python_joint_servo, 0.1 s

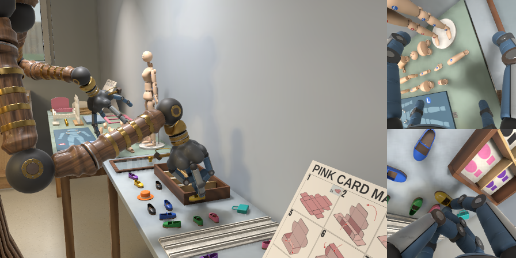R joints 76 21 -89 112 14 -92 21, 636 -270 63, 34 -4 -94, 94 -2 34, 0, tips 0 35 114, 12 0 175, 0 -8 139, -12 0 175. L joints 107 69 -129 144 8 -81 165, 447 467 180, 52 35 -78, 45 -89 -10, 195, tips 0 110 179, 110 0 179, 0 -110 179, -110 0 179. Torso joints 460. Base. Camera 278 -1301 500, 30 93 -21, 95 -31 0
right.servo_j([1.333, 0.371, -1.556, 1.949, 0.241, -1.611, 0.365])
right.gripper.move(0.000)
right.move_thumb(0.000, 0.035, 0.114)
right.move_index(0.012, 0.000, 0.175)
right.move_middle(0.000, -0.008, 0.139)
right.move_ring(-0.012, 0.000, 0.175)
left.servo_j([1.867, 1.205, -2.253, 2.515, 0.138, -1.419, 2.880])
left.gripper.move(0.195)
left.move_thumb(0.000, 0.110, 0.179)
left.move_index(0.110, 0.000, 0.179)
left.move_middle(0.000, -0.110, 0.179)
left.move_ring(-0.110, 0.000, 0.179)
torso.move(0.460)
base.move(0.000, 0.000, 0.000)

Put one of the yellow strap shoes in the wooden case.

right.servo_j([1.208, 0.383, -1.531, 1.977, 0.202, -1.671, 0.443])
right.move_thumb(0.000, 0.034, 0.121)
right.move_index(-0.003, 0.000, 0.165)
right.move_middle(0.000, -0.015, 0.128)
right.move_ring(0.003, 0.000, 0.165)
left.servo_j([1.867, 1.205, -2.252, 2.515, 0.139, -1.419, 2.880])
